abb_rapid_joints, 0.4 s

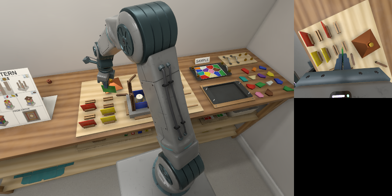R joints -16 25 4 103 10 45 -56, 545 200 154, 8 19 -98, 93 -36 1, 3. Torso joints 527. Camera -4 129 682, 59 -18 -78, -29 -96 0
MoveAbsJ [-15.7,24.7,3.8,102.9,9.9,44.9,-56.2], vmax, fine, tool0;
g_MoveTo 2.8;
Set_torso [527.1];

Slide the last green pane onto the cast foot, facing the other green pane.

MoveAbsJ [-18.3,17.2,-1.2,108.7,9.3,43.8,-39.7], vmax, fine, tool0;
g_MoveTo 0.0;
